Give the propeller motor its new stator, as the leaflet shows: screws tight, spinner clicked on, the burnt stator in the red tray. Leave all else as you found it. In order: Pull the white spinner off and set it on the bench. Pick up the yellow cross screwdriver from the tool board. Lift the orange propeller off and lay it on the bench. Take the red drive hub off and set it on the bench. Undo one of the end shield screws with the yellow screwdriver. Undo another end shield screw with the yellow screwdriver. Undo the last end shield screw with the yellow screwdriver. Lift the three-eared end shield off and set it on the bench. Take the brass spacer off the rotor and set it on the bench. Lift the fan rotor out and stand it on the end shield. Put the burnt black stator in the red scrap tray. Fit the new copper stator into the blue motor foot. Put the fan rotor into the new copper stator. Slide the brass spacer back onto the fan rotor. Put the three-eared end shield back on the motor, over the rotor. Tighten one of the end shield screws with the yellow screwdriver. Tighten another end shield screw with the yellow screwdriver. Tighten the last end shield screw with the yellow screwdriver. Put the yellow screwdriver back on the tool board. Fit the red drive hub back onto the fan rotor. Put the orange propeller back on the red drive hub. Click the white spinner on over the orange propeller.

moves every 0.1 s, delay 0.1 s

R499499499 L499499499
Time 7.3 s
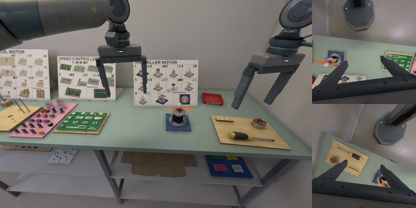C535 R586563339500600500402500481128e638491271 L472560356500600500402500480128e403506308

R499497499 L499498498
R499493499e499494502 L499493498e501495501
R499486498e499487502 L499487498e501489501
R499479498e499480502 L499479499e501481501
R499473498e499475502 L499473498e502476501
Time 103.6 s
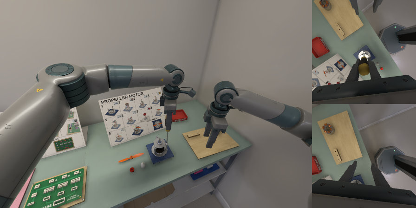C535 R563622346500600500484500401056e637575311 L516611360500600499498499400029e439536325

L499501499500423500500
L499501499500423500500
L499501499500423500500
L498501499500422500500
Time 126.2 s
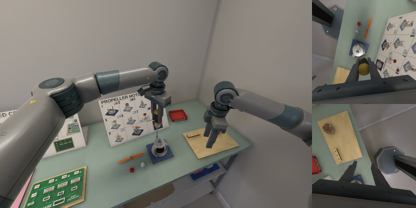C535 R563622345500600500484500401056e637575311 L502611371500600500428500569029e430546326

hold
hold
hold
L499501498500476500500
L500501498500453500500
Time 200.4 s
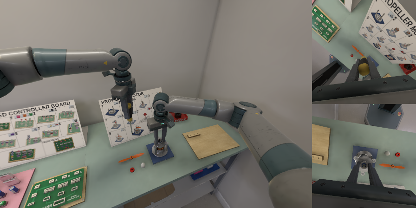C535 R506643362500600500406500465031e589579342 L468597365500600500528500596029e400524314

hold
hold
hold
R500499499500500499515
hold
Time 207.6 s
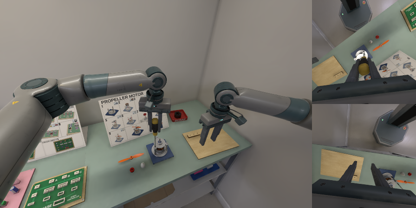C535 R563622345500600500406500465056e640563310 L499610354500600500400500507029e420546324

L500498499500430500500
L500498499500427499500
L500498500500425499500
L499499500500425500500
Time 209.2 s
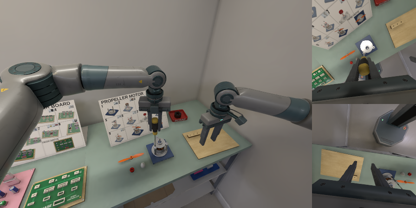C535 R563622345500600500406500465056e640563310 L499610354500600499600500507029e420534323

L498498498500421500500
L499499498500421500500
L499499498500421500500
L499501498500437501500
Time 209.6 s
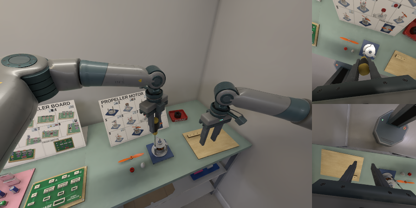C535 R563622345500600500406500465056e640563311 L499610354501600500558500581029e421529322

L499504498500460500500
L499505498
hold
L499501499500498500500
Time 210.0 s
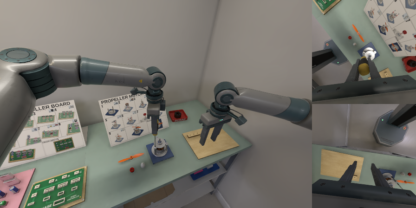C535 R563622345500600500406500465056e640563311 L499611354500600500507500600029e422526321

hold
hold
hold
L499501499500525500500
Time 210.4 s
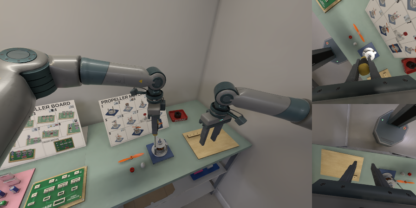C535 R563622345500600500406500465056e640563311 L499611354500600500505500600029e422526321

L498501499500549500500
L499501500500568500500
L499501500500576500500
L499501500500579500500
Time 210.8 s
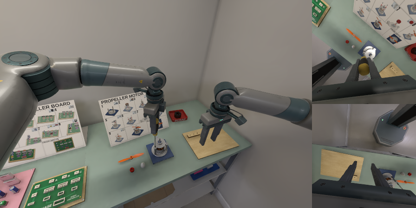C535 R563622345500600500406500465056e640563311 L499611354500600500543500590029e421529322

L499501499500580499500
L499501499500580499500
L499501499500580499500
L499501499501580499500
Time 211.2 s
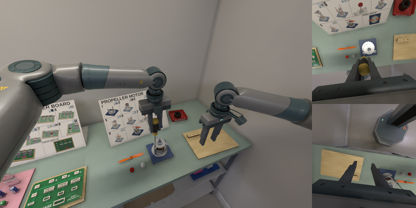C535 R563622345500600500406500465056e640563311 L499611354500600499597500526029e421534323

L500501499501580499500e499512502
L500501499501580500500
L500501499501580500500
L500501499500580500500
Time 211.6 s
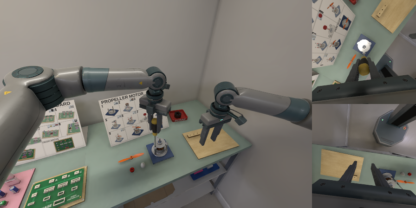C535 R563622345500600500406500465056e640563311 L499611354500600499582500443029e420537324

L499501499500580499500
L499501499500579499500
L499501498500578499500
L499501498501577499500
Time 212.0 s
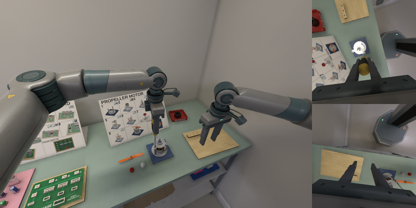C535 R563622345500600500406500465056e640563311 L499611354499600499509499400029e420541324

L499501498501576499500
L499501498500576499500
L499501498500576500500e501507501
L499501498500576500500
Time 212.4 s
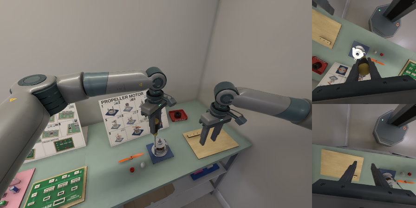C535 R563622345500600500406500465056e640563311 L499611354500600500432500427029e420543325

L499501498500576500500
L499499498500562500500
L499496499500540500500
L499494499500505500500
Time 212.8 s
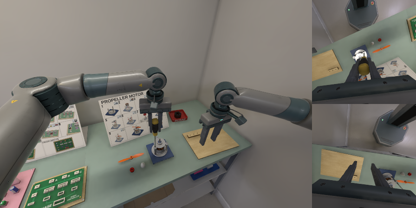C535 R563622345500600500406500465056e640563311 L499611354500600500400500498029e419545325

L499494499500470500500
L500496498500445500500
L500498498500432500500
L500499499501428500500e501492499
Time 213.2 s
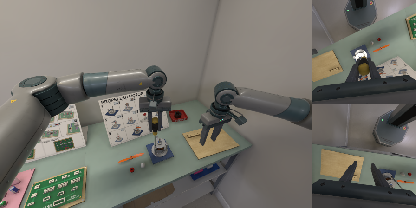C535 R563622345500600500406500465056e640563310 L499610354499600500401499483029e420544324

L500499500501426500500
L500498500501425500500
L499498499500425499500
L499498499500425499500
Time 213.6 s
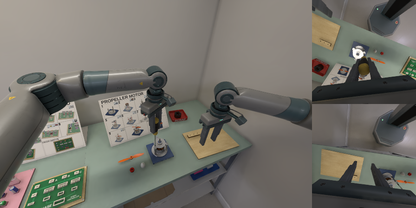C535 R563622345500600500406500465056e640563310 L500610354499600500444500417029e420541324

L499499499500424499500
L499499499500423500500
L499499499500422500500e503490499
L499499499500421500500
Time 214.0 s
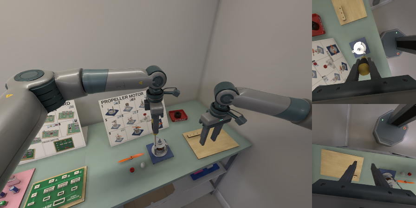C535 R563622345500600500406500465056e640563310 L500610354500600500524500403029e420539324

L498499499500421500500
L498498499500421500500
L498498499500421500500
L498499499500421501500
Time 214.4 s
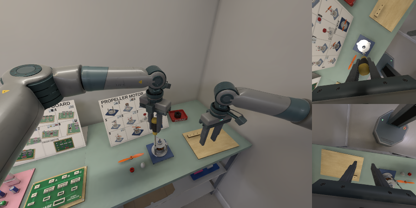C535 R563622345500600500406500465056e640563310 L499610354500600500590499456029e420535323

L498499499500421501500
L499499498500421500500e505484497
L499499498500421500500
L498498498500421500500
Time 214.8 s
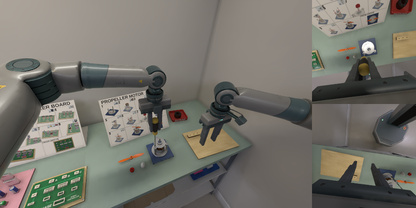C535 R563622345500600500406500465056e640563310 L499610354500600499591500541029e421531322

L498498497500422500500
L498499498500429500500
L499503498500450500500
L499505499
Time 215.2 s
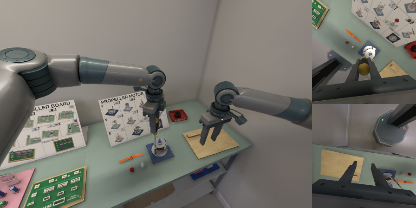C535 R563622345500600500406500465056e640563311 L499610354500600500529500596029e422525321

hold
hold
hold
hold
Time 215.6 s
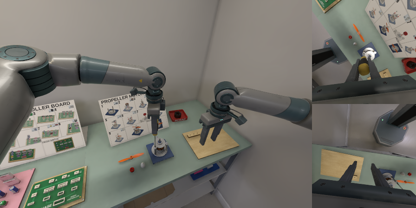C535 R563622345500600500406500465056e640563311 L499611354500600500505500600029e422525321

L499501499500524500500
L499501499500549500500
L499501499501568500500
L499501499501576500500
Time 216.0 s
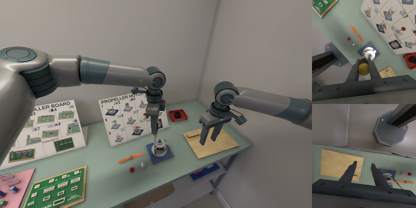C535 R563622345500600500406500465056e640563311 L499611354500600499525500597029e422526321

L499501499500579500500
L499501500500580500500
L499501500500580500500
L499501500500580500500
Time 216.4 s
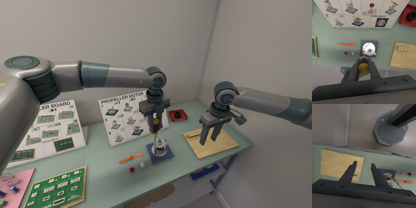C535 R563622345500600500406500465056e640563311 L499611354500600499589500546029e421531323

L499501499501580499500
L499501499501580499500
L500501499501580499500e499511502
L500501499500580500500
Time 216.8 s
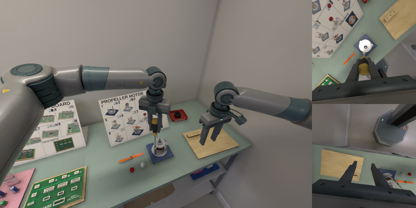C535 R563622345500600500406500465056e640563311 L499611354500600499592500462029e420536323

L500501499501580500500
L500501499501580500500
L499501498500579499500
L499501499500577499500
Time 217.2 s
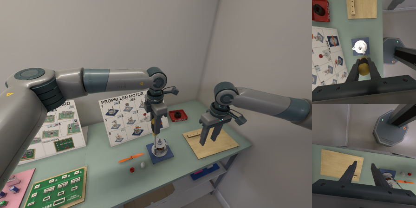C535 R563622345500600500406500465056e640563311 L500611354499600499530500405029e421539324

L499501498500576499500
L499501498500576499500
L499501498501577499500
L499501498500577500500
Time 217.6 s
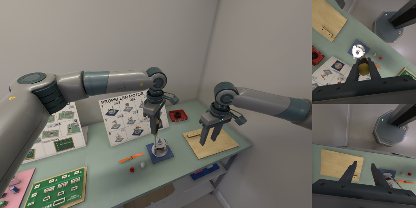C535 R563622345500600500406500465056e640563311 L500611354500600500449499414029e420542324

L499501498500576500500
L499501499500576500500
L499499499500562500500
L499496499500539499500
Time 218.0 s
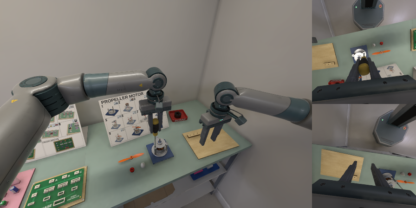C535 R563622345500600500406500465056e640563311 L499611354499600500402499480029e420545325

L499494498500505500500e499496499
L499494498501470500500e500492499
L500496498501445500500e501491499
L500498499500432500500
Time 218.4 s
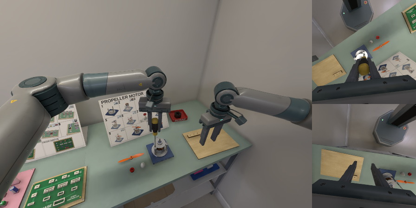C535 R563622345500600500406500465056e640563310 L499610354500600500400500500029e419544324

L500498500500428500500
L500498500500426500500
L500499499500425499500
L500499499500424499500
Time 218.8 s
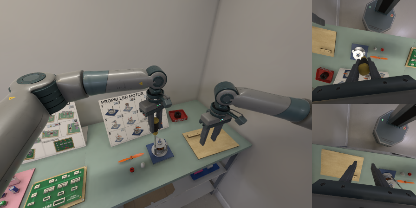C535 R563622345500600500406500465056e640563310 L499610354499600500428499430029e420541324

L499499499501423500500
L498498499500422500500
L499498499500421500500e503489499
L499499499500421500500
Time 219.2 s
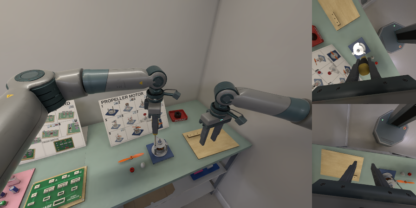C535 R563622345500600500406500465056e640563311 L500610354500600500505500400029e420539324

L499499499500421500500
L498499499500421500500
L498498499501421500500
L498499499500421500500
